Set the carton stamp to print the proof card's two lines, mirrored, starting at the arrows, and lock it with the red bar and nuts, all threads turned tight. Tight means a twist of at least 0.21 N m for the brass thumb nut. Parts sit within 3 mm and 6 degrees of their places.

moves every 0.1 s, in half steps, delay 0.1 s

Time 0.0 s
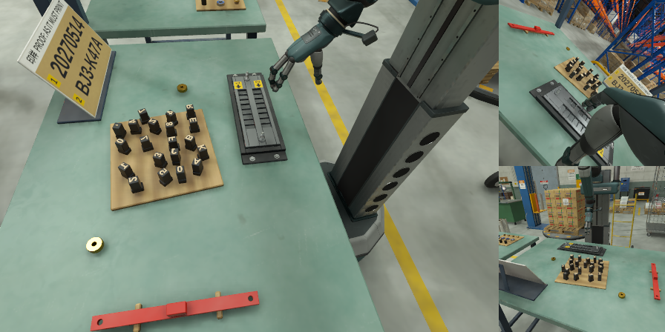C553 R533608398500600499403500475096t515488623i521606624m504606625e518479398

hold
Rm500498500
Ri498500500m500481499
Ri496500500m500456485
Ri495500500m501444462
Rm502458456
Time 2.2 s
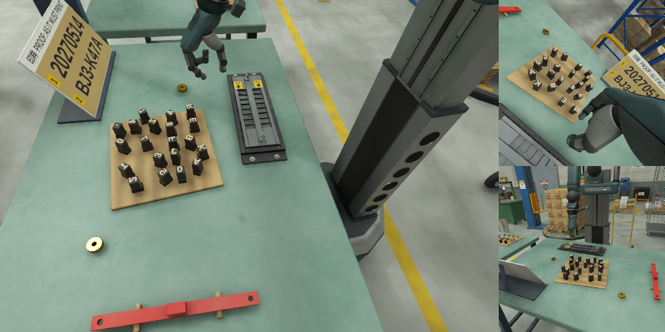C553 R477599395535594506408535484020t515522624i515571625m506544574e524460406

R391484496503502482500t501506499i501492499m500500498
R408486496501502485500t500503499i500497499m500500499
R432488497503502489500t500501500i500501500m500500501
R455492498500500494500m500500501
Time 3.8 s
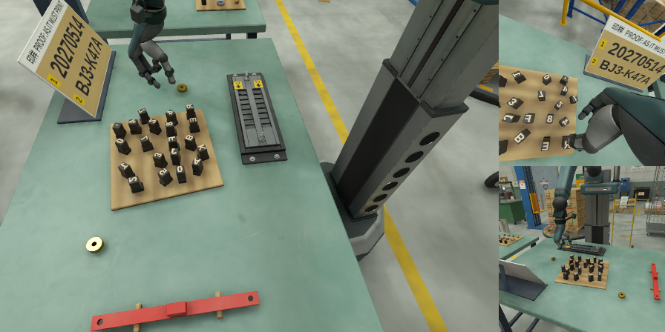C553 R451606390541588474417547530020t515523624i516571625m506544574e515481407

R501526496492534502500
R501520497494522502500
R501516497496514501500
R501516497498508501500
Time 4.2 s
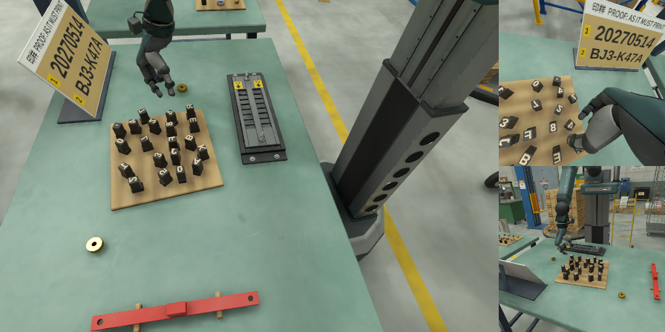C553 R451611389531587461425548547020t515523624i516571625m506544574e514484407

R502518499498506501500
R500520500
R498518501
R500518500
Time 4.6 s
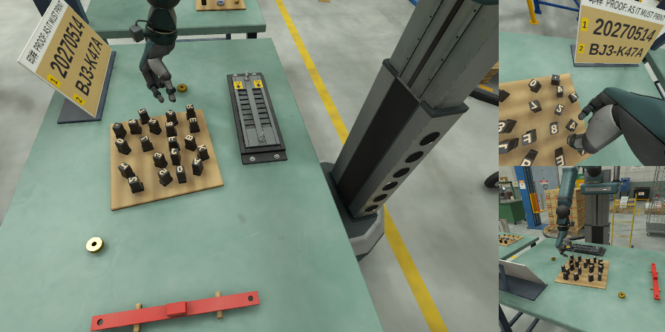C553 R451615388529586459427548549020t515523624i516571625m506544574e514487407

R500516500
R500510500
hold
hold
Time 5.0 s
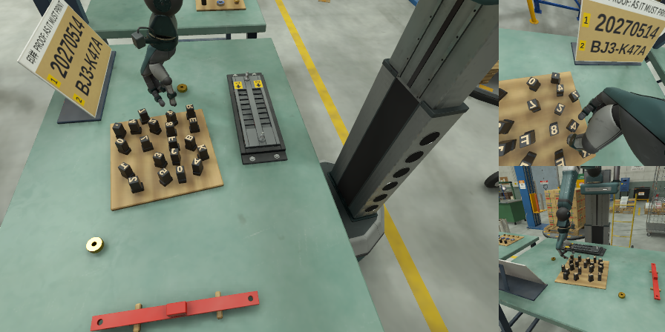C553 R451618388529587459427548549020t515523624i516571625m506544574e514490406

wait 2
R502524499500502500500
R502546499498504501500
R502548499
R500534500500502500500t500505500i500496500
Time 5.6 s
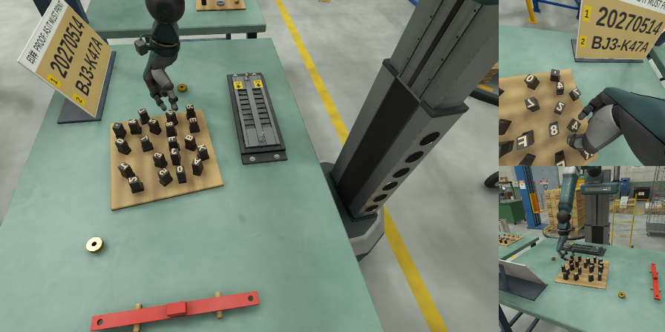C553 R452623388529586459428548550020t515523624i516571625m506544574e513495406

R500520500
Rt500505500i500496500
Rt500504500i500495500
R500500500t500504500
